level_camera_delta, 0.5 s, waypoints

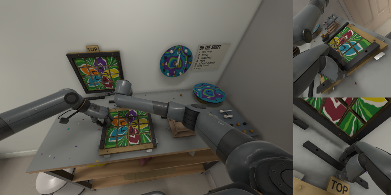R -136 531 531, 0 100 1, -5 -1 100, 29, tips 17 24 123, 26 70 125, 6 70 125, -13 41 67. L -223 505 324, 0 100 2, -100 0 -8, 14, tips 17 -31 124, 25 -62 124, 6 -61 125, -14 -43 56. Base. Camera 547, 0 69 72, 100 0 0

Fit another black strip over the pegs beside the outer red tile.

R500502500500500500501t501500501i500500500m500500500r500500500 L499506500500500500486t501488497i500504499m500506497r500500500 B500500500
